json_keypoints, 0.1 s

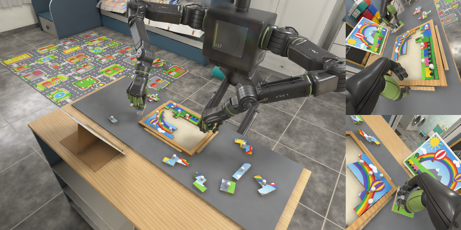R 532 -162 83, 0 1 -100, 94 34 0, 5, tips 15 35 125, 24 54 125, 6 56 125, -10 40 63, -22 39 57. L 452 151 71, 0 -1 -100, -46 89 0, 22, tips 15 -28 124, 24 -66 126, 6 -66 125, -10 -40 66, -21 -39 59. Base. Camera 1093 454 732, -60 -47 -65, -63 78 3
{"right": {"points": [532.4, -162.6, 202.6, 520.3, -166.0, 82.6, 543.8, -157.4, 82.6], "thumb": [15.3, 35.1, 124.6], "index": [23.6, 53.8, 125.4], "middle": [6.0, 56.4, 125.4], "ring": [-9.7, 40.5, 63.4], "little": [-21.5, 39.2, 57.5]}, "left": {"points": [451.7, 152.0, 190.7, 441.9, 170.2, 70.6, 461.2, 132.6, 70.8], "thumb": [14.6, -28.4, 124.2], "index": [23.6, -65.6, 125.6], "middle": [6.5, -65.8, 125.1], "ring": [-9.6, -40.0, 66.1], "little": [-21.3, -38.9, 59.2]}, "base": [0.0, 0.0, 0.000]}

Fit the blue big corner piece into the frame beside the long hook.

{"right": {"points": [517.2, -107.2, 202.5, 507.6, -109.7, 82.5, 527.0, -104.6, 82.5], "thumb": [15.2, 37.8, 124.2], "index": [23.4, 52.7, 125.1], "middle": [6.0, 54.8, 125.0], "ring": [-9.8, 40.5, 64.0], "little": [-21.3, 39.2, 57.5]}, "left": {"points": [469.5, 206.7, 190.5, 459.3, 224.8, 70.4, 479.0, 187.3, 70.6], "thumb": [14.6, -28.5, 124.2], "middle": [6.7, -65.7, 125.1], "ring": [-9.7, -40.1, 65.5], "little": [-21.1, -38.9, 59.1]}}
